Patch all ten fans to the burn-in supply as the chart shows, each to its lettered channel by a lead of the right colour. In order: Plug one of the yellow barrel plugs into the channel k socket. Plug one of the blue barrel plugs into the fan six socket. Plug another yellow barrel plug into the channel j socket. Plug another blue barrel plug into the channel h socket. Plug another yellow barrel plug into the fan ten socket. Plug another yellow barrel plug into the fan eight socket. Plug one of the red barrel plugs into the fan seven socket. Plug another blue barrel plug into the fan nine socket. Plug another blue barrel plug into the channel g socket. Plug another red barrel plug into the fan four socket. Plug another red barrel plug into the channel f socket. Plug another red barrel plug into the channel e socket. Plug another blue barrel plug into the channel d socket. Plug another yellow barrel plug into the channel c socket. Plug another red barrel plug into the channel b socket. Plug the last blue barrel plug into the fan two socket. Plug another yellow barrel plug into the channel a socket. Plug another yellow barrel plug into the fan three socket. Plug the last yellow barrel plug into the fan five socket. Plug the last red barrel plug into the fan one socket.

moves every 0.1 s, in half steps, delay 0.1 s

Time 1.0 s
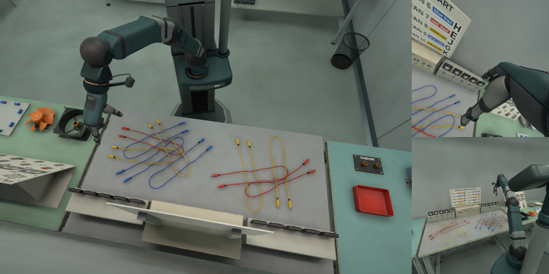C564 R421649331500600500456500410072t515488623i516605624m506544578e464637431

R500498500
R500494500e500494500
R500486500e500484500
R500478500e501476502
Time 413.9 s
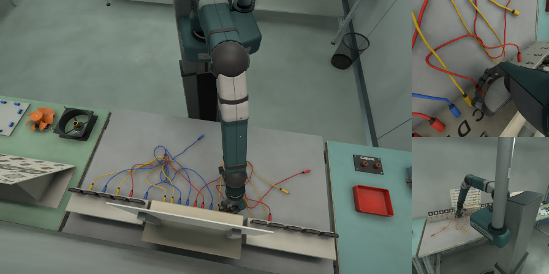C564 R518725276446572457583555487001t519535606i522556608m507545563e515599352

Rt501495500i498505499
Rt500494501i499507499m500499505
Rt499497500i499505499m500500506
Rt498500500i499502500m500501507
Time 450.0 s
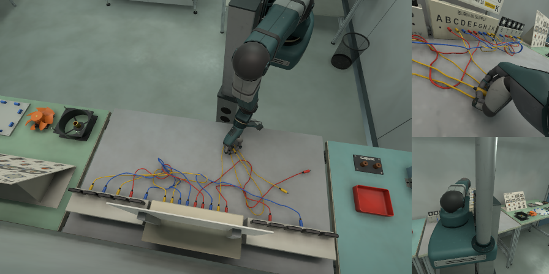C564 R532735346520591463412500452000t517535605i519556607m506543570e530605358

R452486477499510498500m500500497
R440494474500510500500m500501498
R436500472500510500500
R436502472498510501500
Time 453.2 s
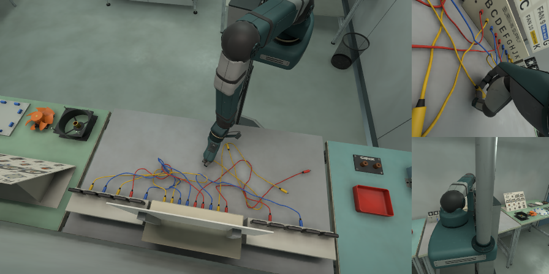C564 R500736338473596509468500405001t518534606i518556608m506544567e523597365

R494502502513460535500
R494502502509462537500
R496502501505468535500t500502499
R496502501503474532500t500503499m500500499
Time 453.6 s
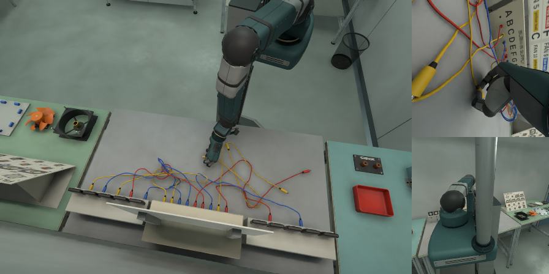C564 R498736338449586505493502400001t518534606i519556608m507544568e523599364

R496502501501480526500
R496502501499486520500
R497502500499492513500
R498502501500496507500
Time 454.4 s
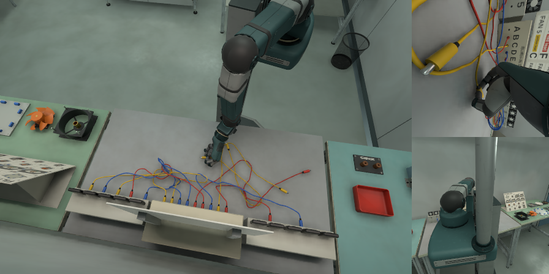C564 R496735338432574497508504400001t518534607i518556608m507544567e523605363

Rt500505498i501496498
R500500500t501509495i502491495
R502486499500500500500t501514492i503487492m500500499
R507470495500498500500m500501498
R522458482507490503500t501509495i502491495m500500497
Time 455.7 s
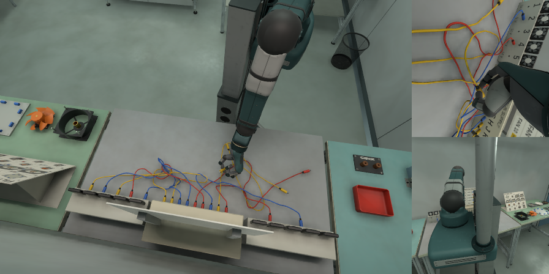C564 R517719315427566483554539425001t517534606i519556608m507545563e544583357

R544492417535444515500t503515492i503486491
R536502423532448514500
R526512430528454512500
R515518438523462508500t502515491
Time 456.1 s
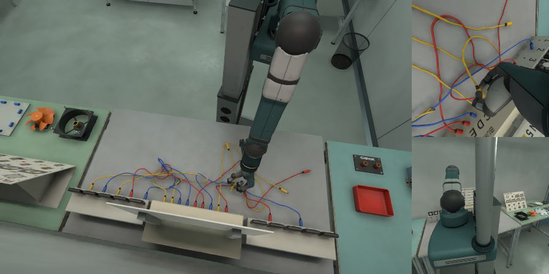C564 R526718296430564469571563469001t517534606i519556608m507545563e553585353

R508522445519470506500
R503524456511482505500
R499522467504492502500
R497518478
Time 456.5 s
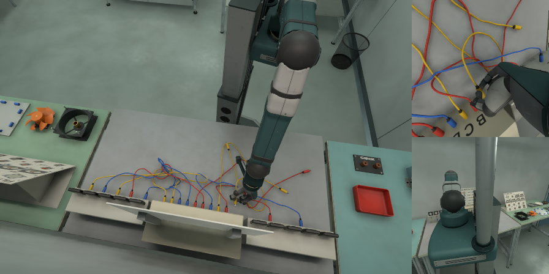C564 R527722285434565463572568490001t518534606i519556608m507545563e554593350

R497512485t502513492i503488492
Rt501512493i502489493
R500500497t501507496i502493496m500500499
Ri501494496
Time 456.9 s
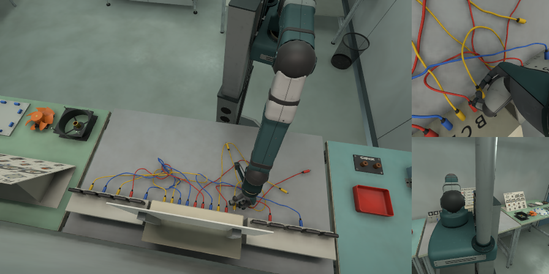C564 R527725282434565463572568492001t518535606i519556608m507545563e554597349

R500500500t501506497
hold
hold
hold
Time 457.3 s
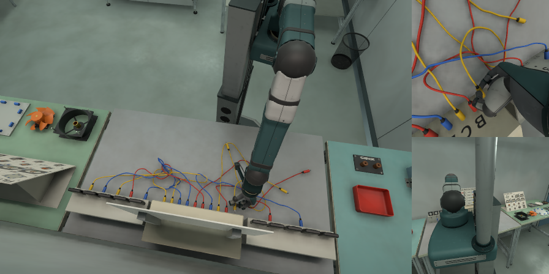C564 R527725281434565463572568491001t517535606i519556608m507545562e554597349

R499500496500506497500
R500500490501512494500
R499500488503514493500
R498498487501514494500
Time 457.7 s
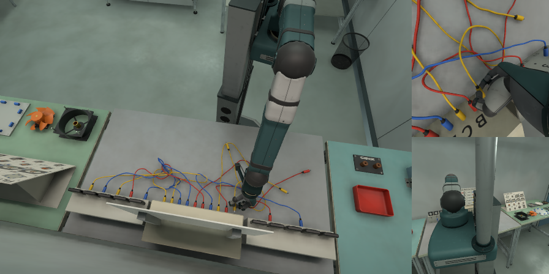C564 R527725280434567467573567488001t517535606i519556608m507545562e554599349

R498498487
R499500488499504498500
R499500488
R499498488
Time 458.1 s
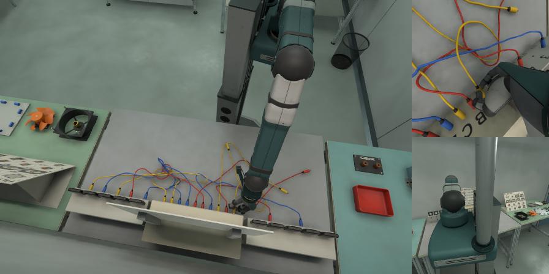C564 R526725278433569471574565483001t517535606i519556608m507545562e554601348

R498496487
R498496487t501508496i501491495m500500501
R497498490500500500500t501509496i502490494
Rt501510495i503488493
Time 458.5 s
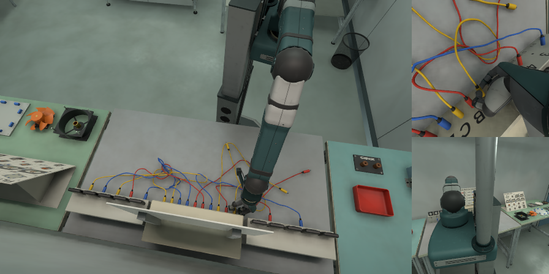C564 R526725276433569471574565484001t518535605i518557608m507545562e554602348

Rt501512494i503487492
Rt500513493i503486491
Rt500514493i503485491
hold
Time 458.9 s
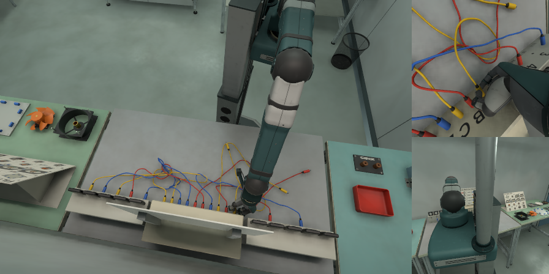C564 R526725276433569471574565484001t519535605i519557608m507545563e554602348

hold
R497498490
R498498487500498500500
R496496483
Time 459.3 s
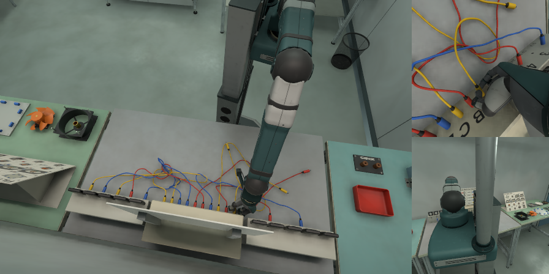C564 R526725276433569472574565484001t519535606i519556608m507545563e554603348

R495496482498498501500
R495496482498498501500
R497496485498498501500
R497496485
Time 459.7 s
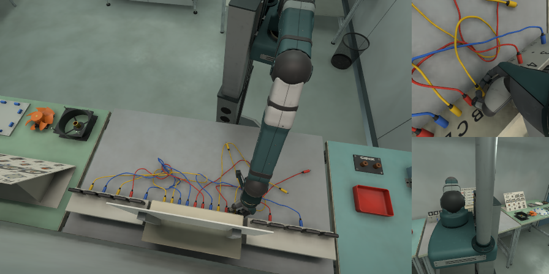C564 R526725275434569471574565485000t519535605i519556608m507545563e554604348

hold
hold
R499494491
R499494498
R500496503
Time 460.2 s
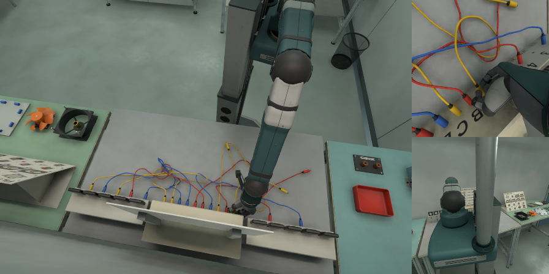C564 R526725275433568470574565485000t519536605i519556608m507545563e554603348

R499496506
R501496504
Rt501510495i502488492
Rt501503499i501496498
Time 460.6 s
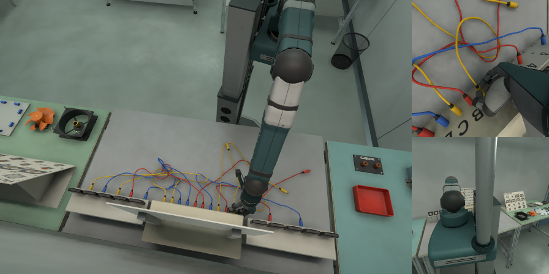C564 R526725275433568470574566485000t517536606i519557609m507545563e554602348

Rt501499500i501501500
Rt501496502i500503500
Rt501494501i500505499
Rt500494500i499507499m500499505
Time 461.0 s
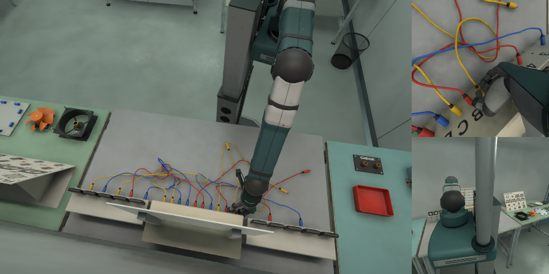C564 R526724275433568470574566485004t518533607i519559609m507545563e554602348

Rt500498499i499505499m500499506
Ri499502499m500500506
Rm500500506
Ri500499500m500499505
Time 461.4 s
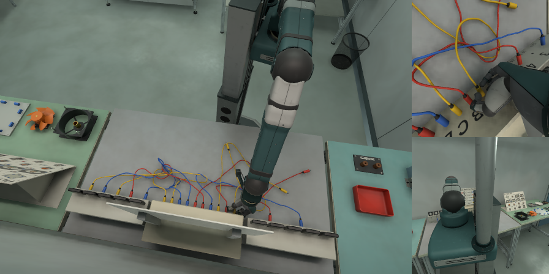C564 R526724275433568470574566485009t518530606i518565608m507544569e554602348

hold
Rm500500502
hold
R501498502
R509492509
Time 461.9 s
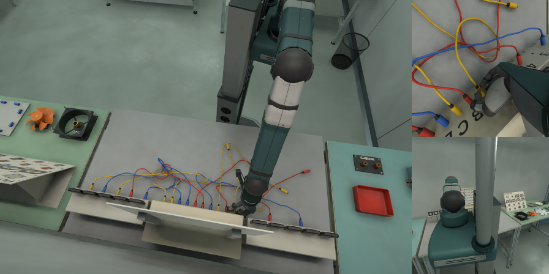C564 R526724275433568470574566485009t518530606i518564608m507544574e554602348

R517482517500498500500t499498501i499502500
R524472527
R523466535t500498500
R515464548497514495500
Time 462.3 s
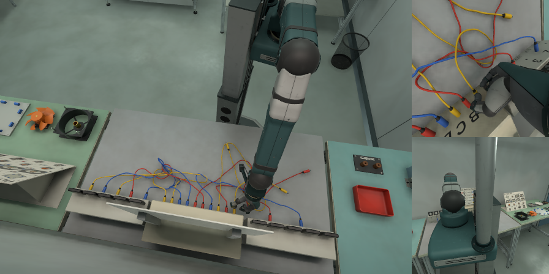C564 R530719281434568469574565485011t517529607i517566608m507544574e556593350

R507468559493532490500
R500480566488552484500
R495492569485566479500
R494500571482574474500
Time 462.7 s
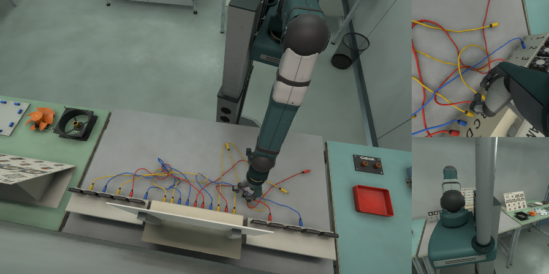C564 R531715293433573483572557460012t518528606i517566608m507544574e556583353

R490502573480578472500
R491504575479578471500
R490506576479578471500
R490510576478576469500
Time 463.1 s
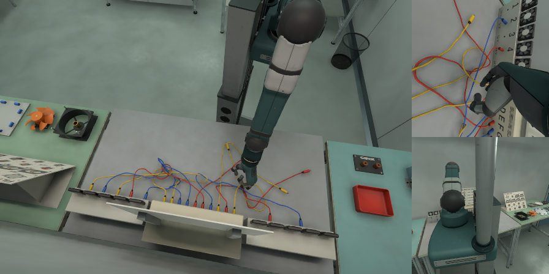C564 R530716312451587509540531414012t518528606i517566608m507544574e551576357

R487512575476578470500
R487512575475576468500
R488512577475576468500
R488514577474574470500
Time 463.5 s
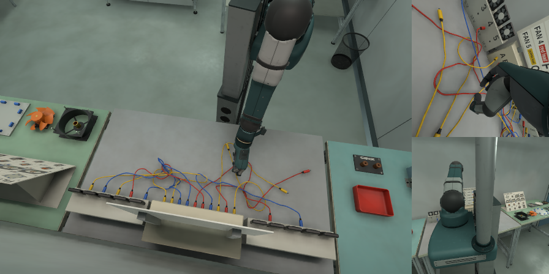C564 R529719329480597512488510401012t518528606i517566608m507544574e543576360

R488518577472574471500
R488520580471574469500
R488520580471572469500
R490522573470568472500
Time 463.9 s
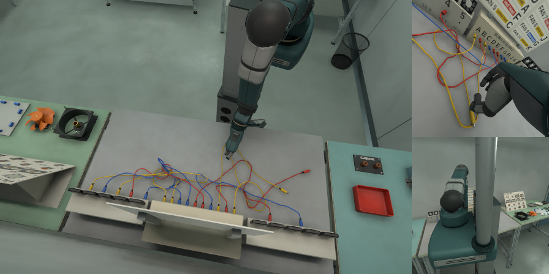C564 R528723345505600494439499421012t518528606i517566608m507544574e533583362

R493522566473560475500
R493520556476550480500
R492518545480540485500
R495514535485528489500
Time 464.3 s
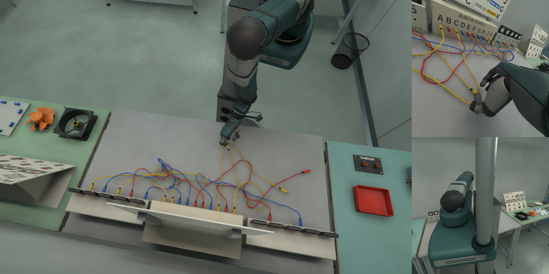C564 R527726355514595474415498448012t518528606i517566608m507544574e526592364

R498510526490520493500
R499506516494514495500
R497504510495508496500
R499502506499504498500
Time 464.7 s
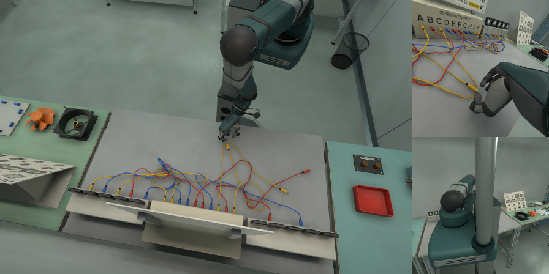C564 R527728359515592464408500461012t518528606i517566608m507544574e522600366

R500500503
R500500500500500500500
hold
hold
R496504488i500499499
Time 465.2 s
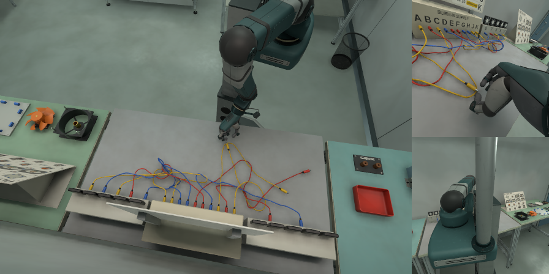C564 R527728360515592464408500462012t518528606i517566608m507544574e521600366

R493510476498498501500t500501500i500499500
R491516467497496500500
R491520463
R494524470
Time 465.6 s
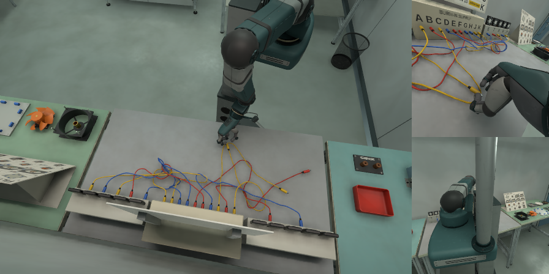C564 R525731353516592463408500460011t518529606i517565608m507544574e523601364

R496526483500498500500
R498522494
R499514498
R500506500
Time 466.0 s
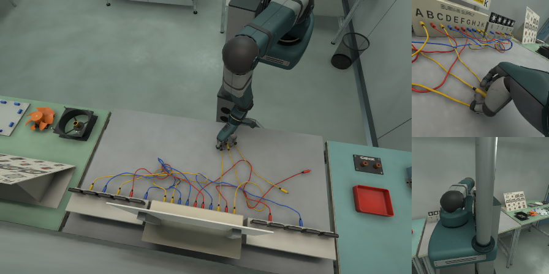C564 R524736351517592463409500459011t518529606i517565608m507544574e524605363

hold
Rt500504500i501495500
hold
Rt500504500
Ri500495500
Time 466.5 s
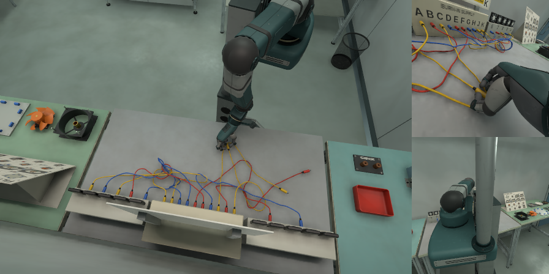C564 R524736351516592463409500459005t518532606i518561608m507544574e524605363

Rt500502500
Rt500502500i500495500
Rt500499500i501495500
Rt500501499i500498499
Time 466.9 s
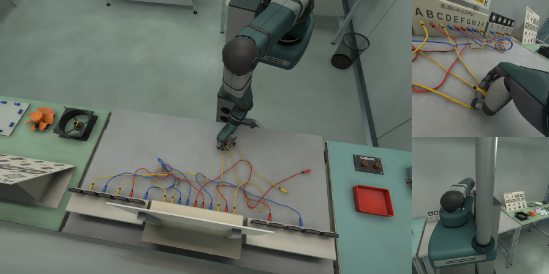C564 R524736351516592463409500459002t518534606i518558608m507544574e524605363

Rt500504498i501496498m500500497
Rt501506498i501496498
R501500502t500506498i501495498m500500497
R501488502i501494497m500500497
